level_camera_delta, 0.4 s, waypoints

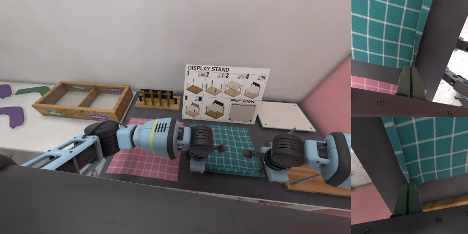R 354 538 156, 18 98 -1, 13 -1 99, 2. L 81 541 189, 2 100 0, -12 0 -99, 2. Base. Head 8 50. Camera 1388, 0 77 64, 100 0 0

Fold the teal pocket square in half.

R506440565503500504498 L506440566503500498498 B500500500 E500500
